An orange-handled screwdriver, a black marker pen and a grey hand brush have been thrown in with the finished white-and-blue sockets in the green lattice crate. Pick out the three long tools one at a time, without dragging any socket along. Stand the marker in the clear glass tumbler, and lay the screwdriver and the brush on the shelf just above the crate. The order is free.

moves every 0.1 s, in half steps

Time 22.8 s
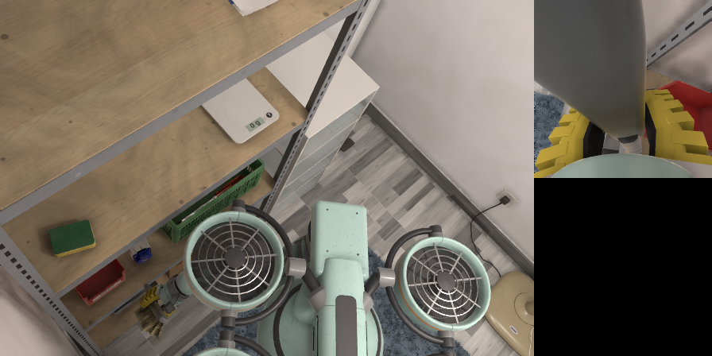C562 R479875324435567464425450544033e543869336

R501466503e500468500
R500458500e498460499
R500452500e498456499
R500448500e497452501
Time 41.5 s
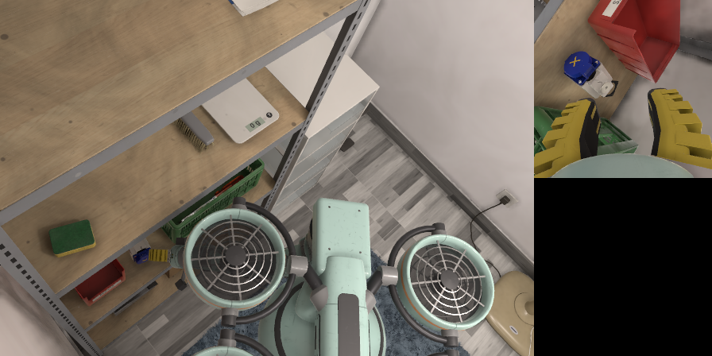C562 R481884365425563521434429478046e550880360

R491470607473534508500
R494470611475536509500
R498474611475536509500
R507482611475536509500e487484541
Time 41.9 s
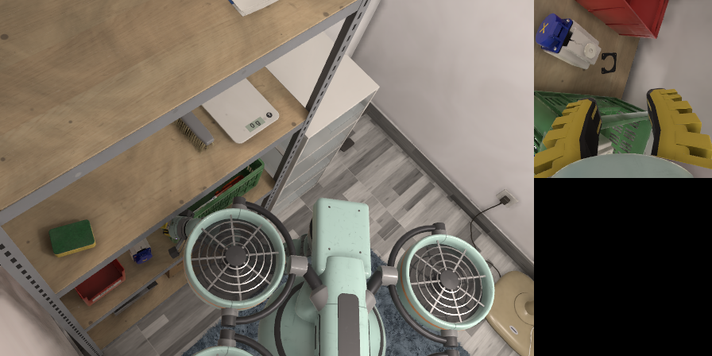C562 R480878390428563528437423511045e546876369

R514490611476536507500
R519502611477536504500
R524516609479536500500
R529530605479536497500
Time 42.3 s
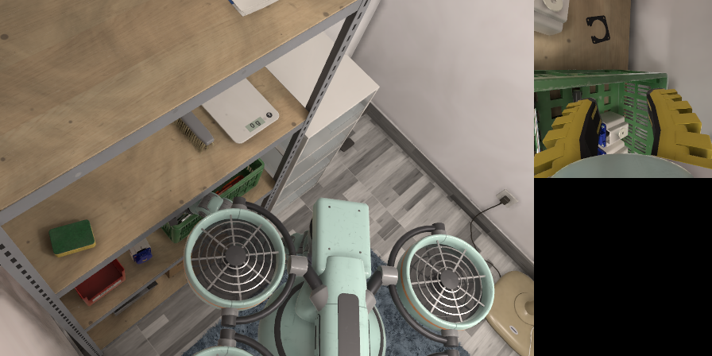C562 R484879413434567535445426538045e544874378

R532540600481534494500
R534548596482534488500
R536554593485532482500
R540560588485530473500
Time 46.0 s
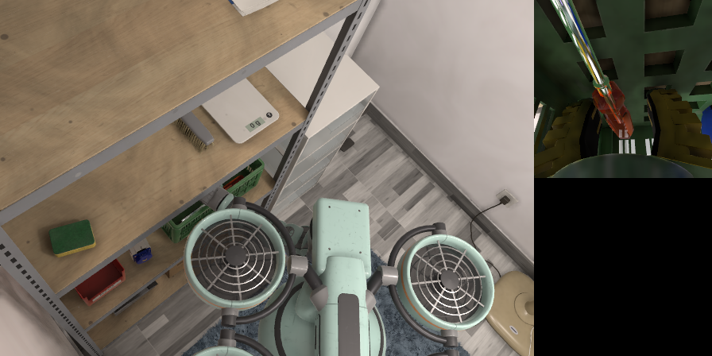C562 R529927444542586530435506576045e536872401

R500510500
R500510500
R500510500
R501514498
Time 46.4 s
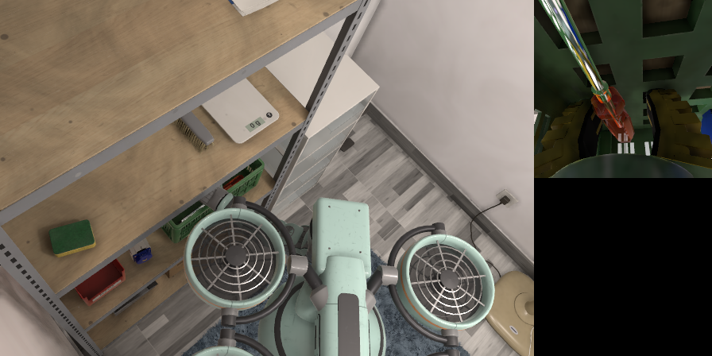C562 R529928445542586530435505576044e535872401

R502518496
R502500496
hold
hold
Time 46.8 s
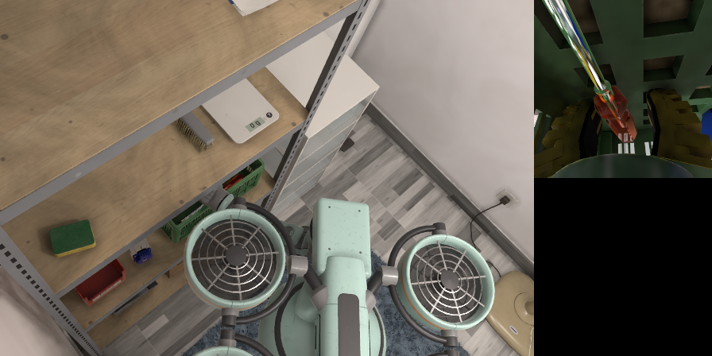C562 R529928445541586530435505576045e536872401

hold
hold
R501502498500500500500
R501502498500500500460
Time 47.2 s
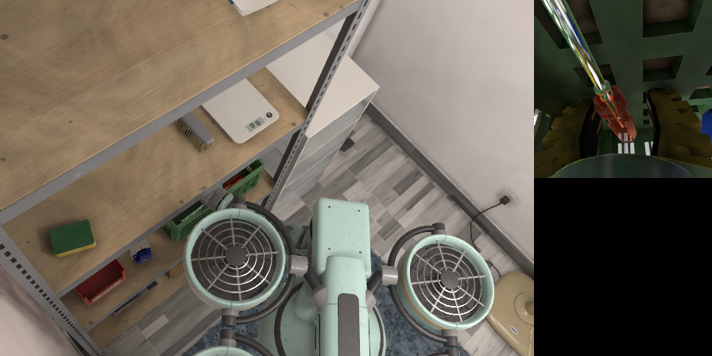C562 R529928445542586530435505576045e536872401

R501502498500500500460
R501502498498500499460
hold
R504502497498500499460
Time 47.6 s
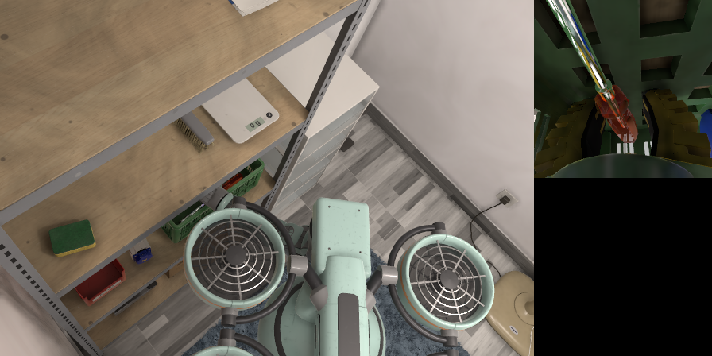C562 R529927445541586530435505576034e536872401

R504502497500500500462
hold
R501502498
hold
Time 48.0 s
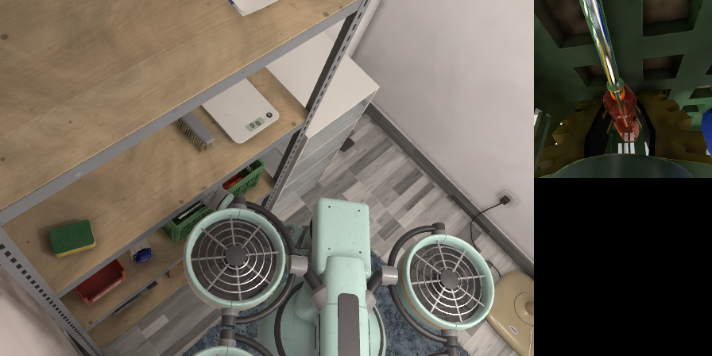C562 R529927445541586530435505576022e536872401

hold
R501496498
R502474501499498497500
R497446505500498500500
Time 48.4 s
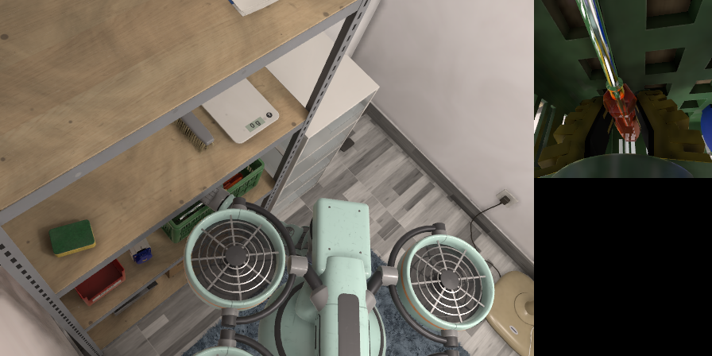C562 R529924444542586530434506575021e536872400

R482422520502494508500
R468412533505490516500
R457414545507484524500
R449420547508480532500
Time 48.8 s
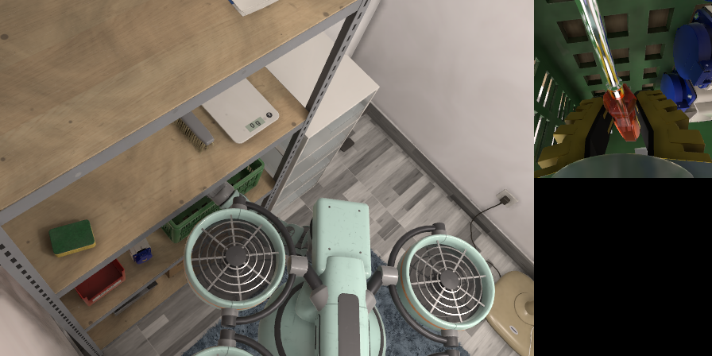C562 R523908451528589536428494569021e537867402

R448430540507478533500
R445434529507476533500
R441444516508474532500
R435448503509474533500
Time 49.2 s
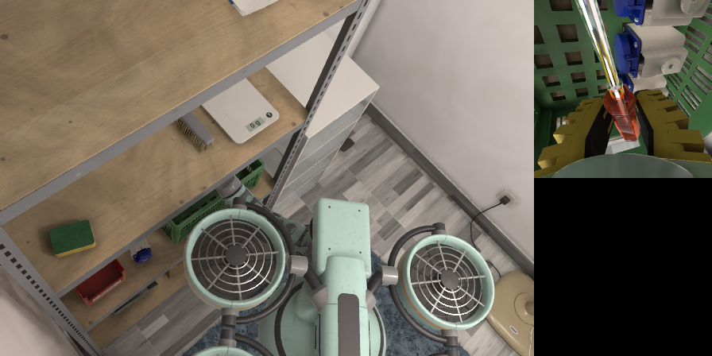C562 R512895456500590543421474555021e539862406

R428456486508474532500
R422460471509474530500
R414464453509472530500
R413468438507472529500
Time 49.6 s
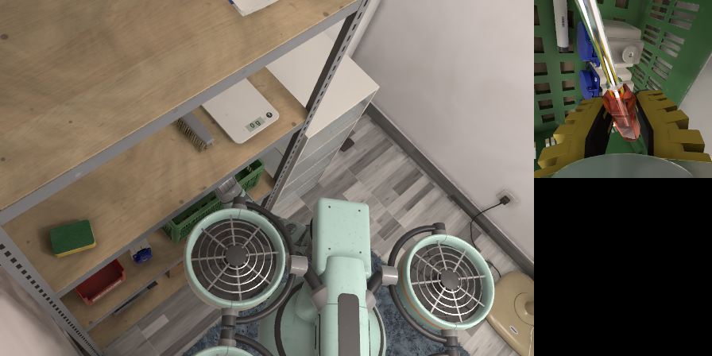C562 R496887449474585546419454538021e538862402

R414468428505474528500
R418472421504476525500
R423476412501476523500
R430476407500478521500
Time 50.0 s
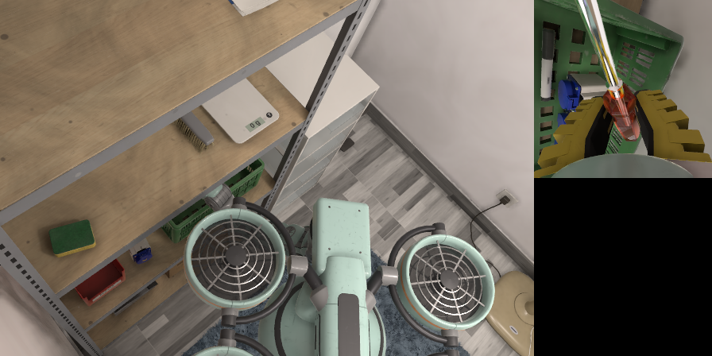C562 R480882433452577542423440523021e535864393

R437474403498480520500
R440478401498480517500
R446482395494480515500
R452486392491480511500
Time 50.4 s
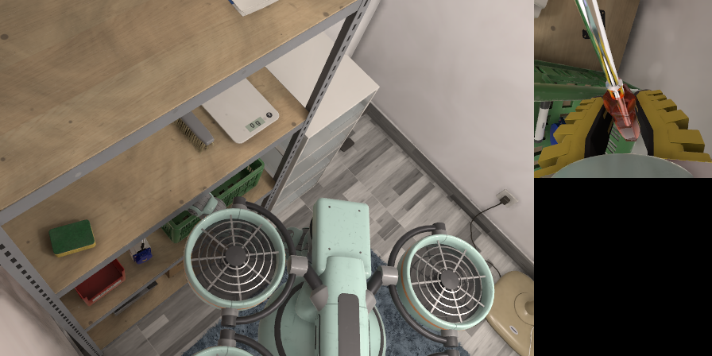C562 R468878412438572532428432514021e531864382

R461488389490482510500
R463492388488482509500
R470494385485482506500
R475492384484482505500
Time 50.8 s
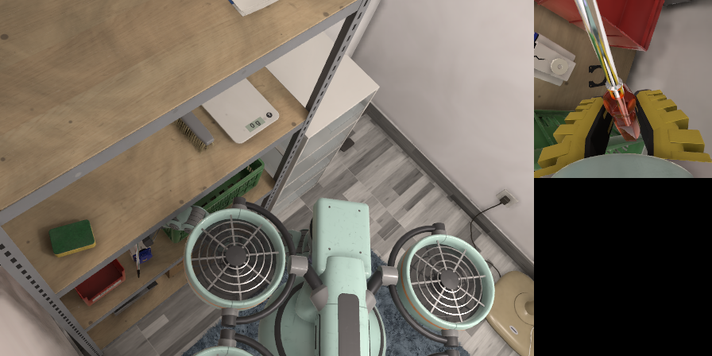C562 R461876389432571518430430511021e529864370

R480488384485484503500
R484488384483482502500
R489484384481482501500
R493478384481480501500
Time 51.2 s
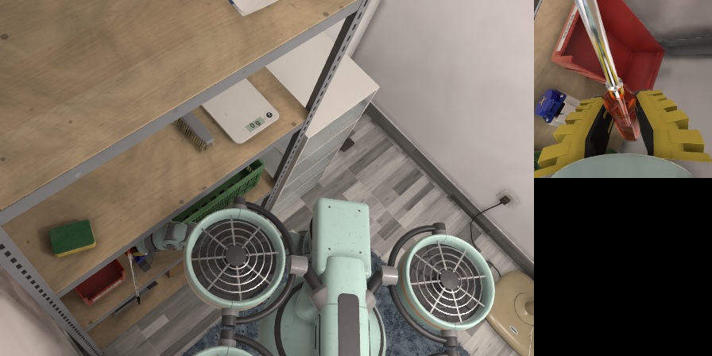C562 R458874368430571503430430511021e528862359

R497472384482480499500
R502466385485480499500
R506462389485480499500
R511460389485480499500
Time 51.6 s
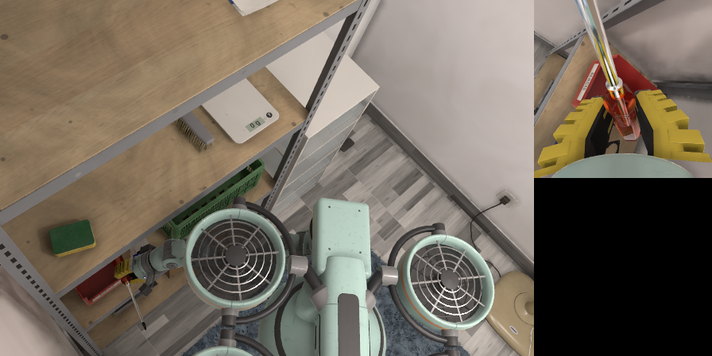C562 R459867343431571483428431509021e527856349

R516456392485480499500
R522454393485478499500
R525454402487480499500
R524460415488482500500
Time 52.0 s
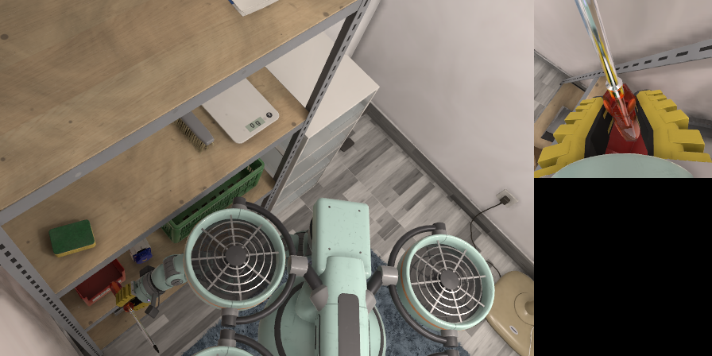C562 R463858322435569468426432505021e528850340

R520468435490486501500
R514478458493490501500
R507488479
hold
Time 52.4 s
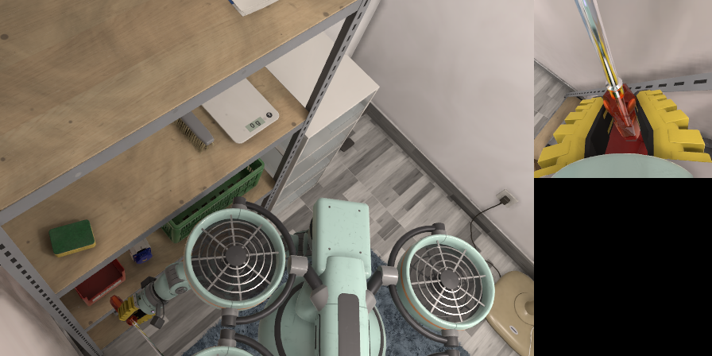C562 R466854314437567461426432503021e529847336

hold
R499498502
hold
hold
R499498502
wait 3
R500498500
R500492500e500492500
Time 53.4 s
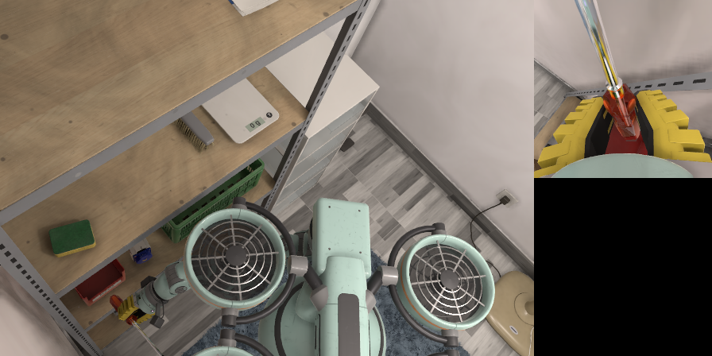C562 R466854314437567461426432503021e529847337

R500484500e500484500
R500474500e500474500
R500466500e497468501
R500456500e497458501
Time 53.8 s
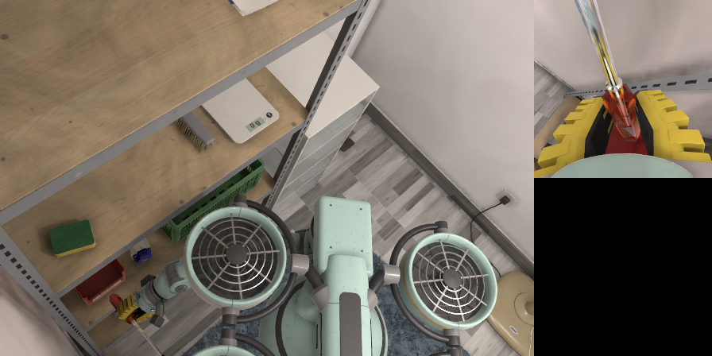C562 R466849314437567461426432503021e529842337

R500450500e497452501
R500450500e497450501
R500452500e500450500
R500452500e500452500
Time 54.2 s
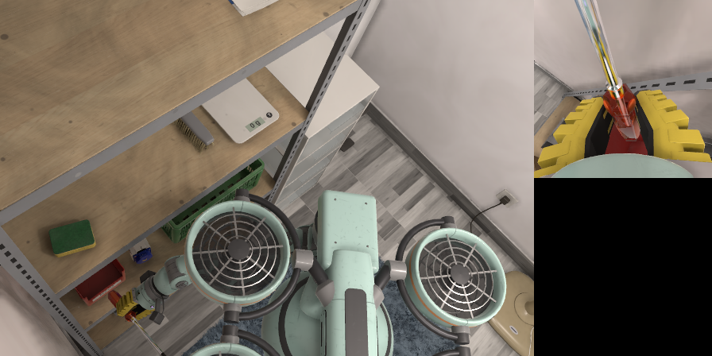C562 R466839314437567461426432503021e529833337

R500450500e500450500
R500450500e500450500
R500452500e500450500
R500454500e497452501
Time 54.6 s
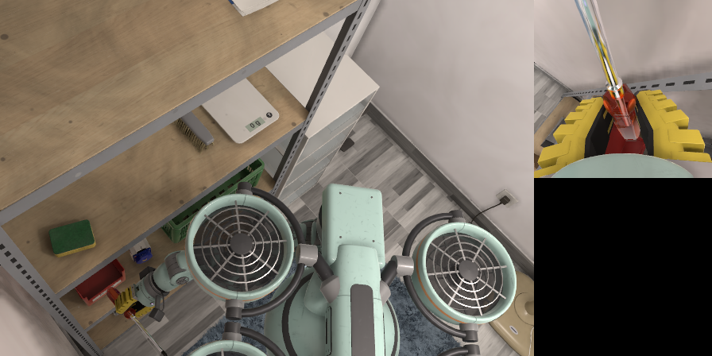C562 R466830314437567461426432503021e529823337

R500454500e500454500
R500454500e497456501
R499460502e499460502
R500460500e500460500
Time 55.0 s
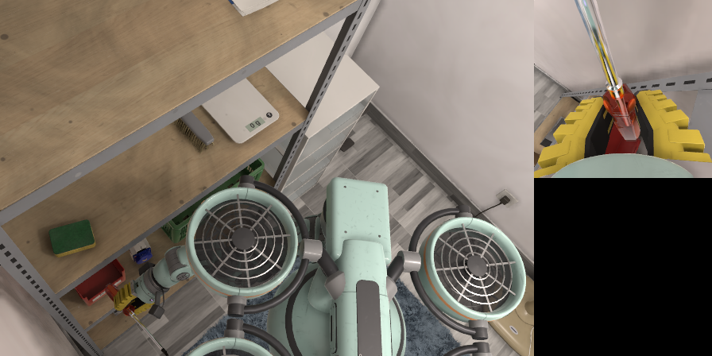C562 R466820314437567461426432503021e529814337

R500462500e500460500
R500458500e497458501
R500458500e498458499
R500456500e500456500
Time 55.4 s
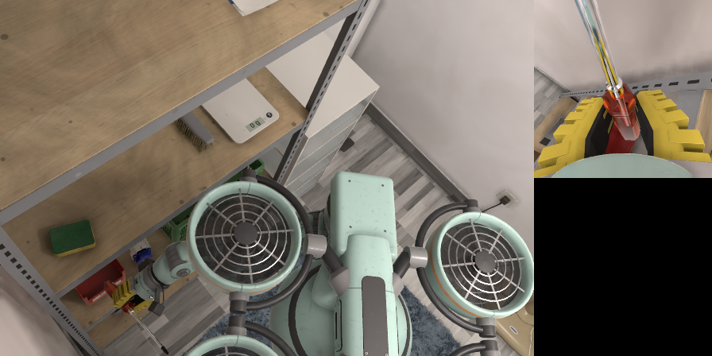C562 R466812314437567461426432503021e529806337

R500456500e500456500
R500458500e500458500
R500458500e500458500
R500460500e500460500
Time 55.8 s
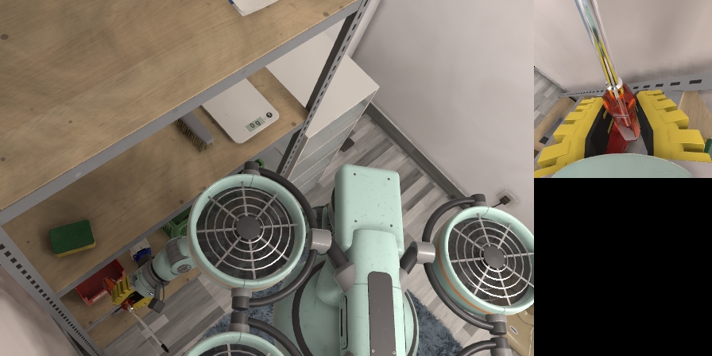C562 R466804314437567461426432503021e529797337

R500460500e497460501
R500460500e500462500
R500460500e500460500
R500460500e498460499
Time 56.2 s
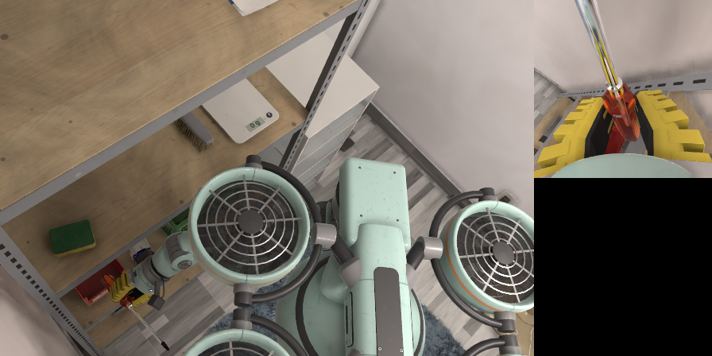C562 R466796314437567461426432503021e529789337

R500460500e500458500
R500464500e501460498
R500472500e503470499
R500480500e500480500
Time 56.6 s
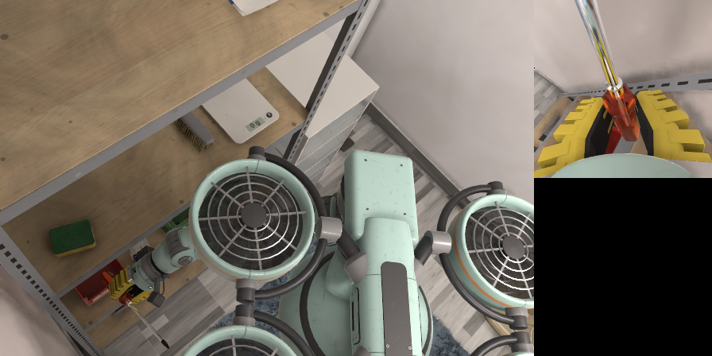C562 R466789314437567461426432503021e529782337

Re500490500
hold
hold
Re497498501
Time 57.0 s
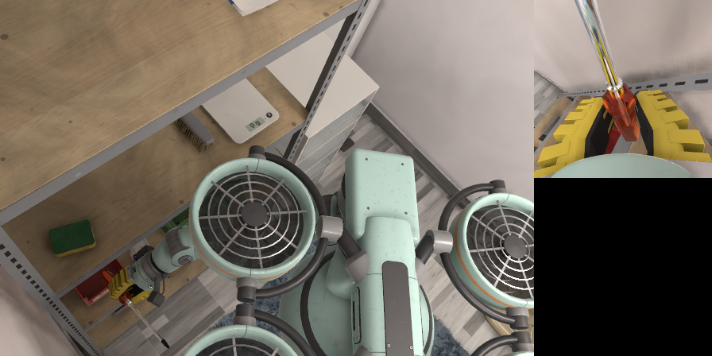C562 R466788314437567461426433503021e529781337

hold
hold
R488492521503498504500
R478482545505498507500
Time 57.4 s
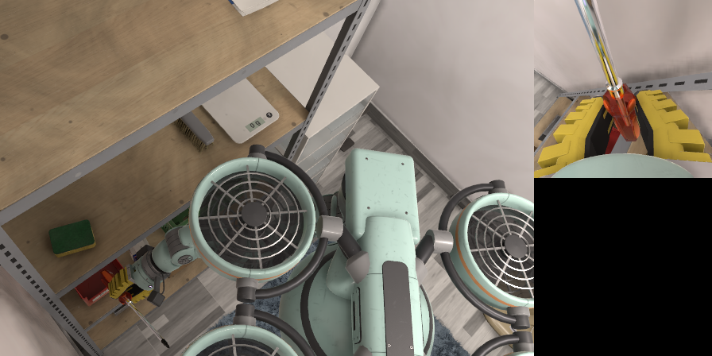C562 R465788315437567461427432502021e529781337

R466474575508498511500
R462472589508496514500
R459476603513496514500
R461480609514494512500
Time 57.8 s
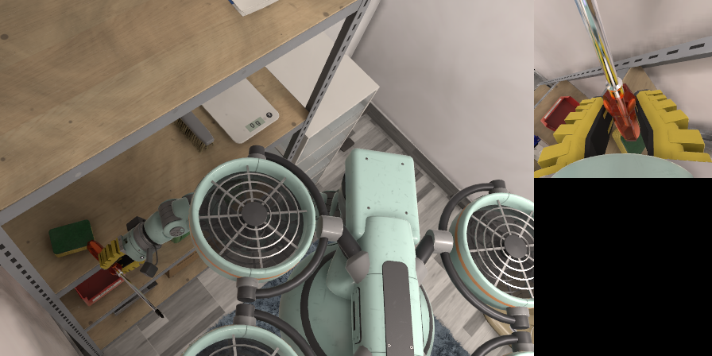C562 R458783332432564464433426496021e524778351

R466486611516494509500
R473488615518496508500
R479488616522496505500
R485480615526494503500
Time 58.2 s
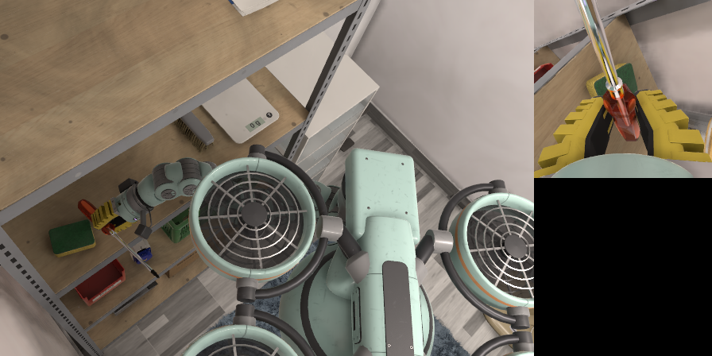C562 R452781354430565470437424484021e520774369

R493474617530494500500
R499474614534494496500
R506474606539494496500
R509476601540494494500
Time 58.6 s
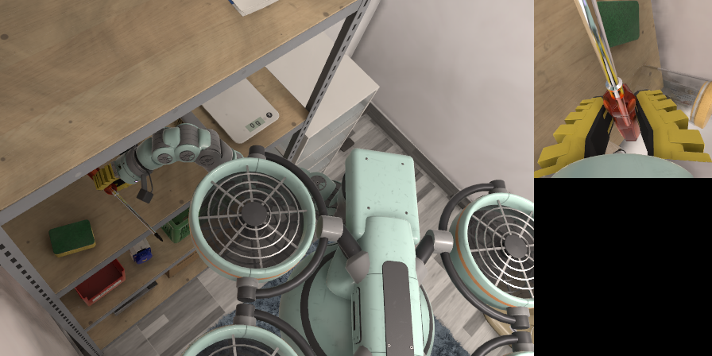C562 R451776378432571483437431464021e520763384

R514482590539494492500
R517488589540496490500
R521498587541494488500
R525506587539494487500
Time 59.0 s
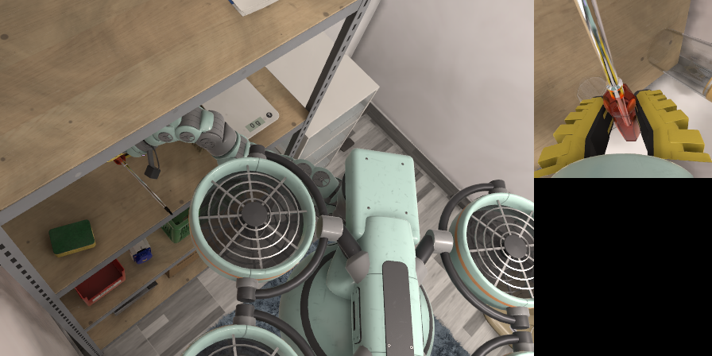C562 R455773396437577501435448444021e521756390

R528514586537492486500
R530526587535490485500
R530540587535488483500
R530552583532486479500e517510532
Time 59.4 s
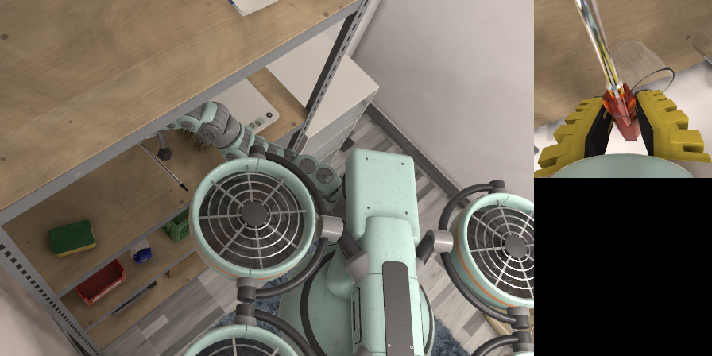C562 R460778413445581517435471430021e524757396

R527566576530482478500e518512533
R523576570528480479500
R517588555522482480500
R512586536516486484500
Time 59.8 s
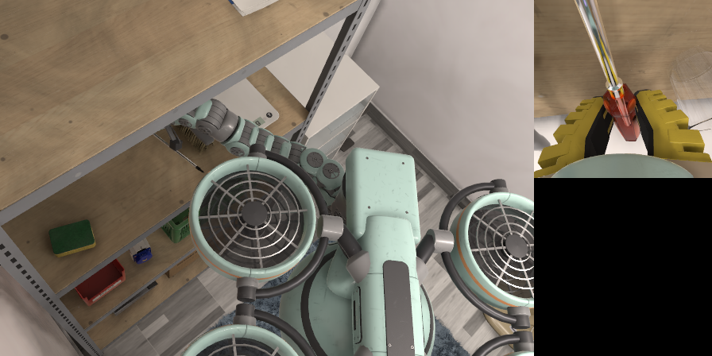C562 R465793427455585527442495418021e527760402

R504570518
R501550503e506514506
R497526496
R501508498
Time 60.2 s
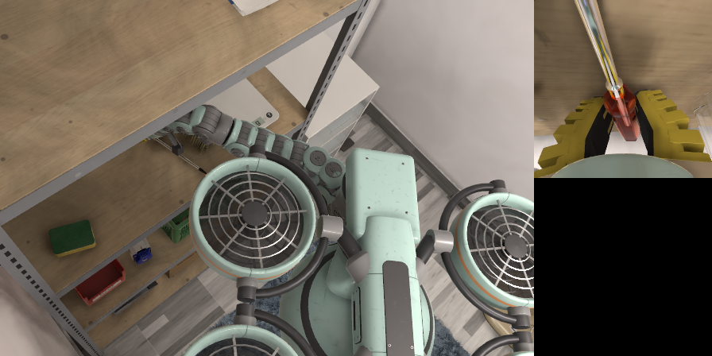C562 R466805430458586529445500417021e527764403

hold
hold
hold
R500502500
R500506500
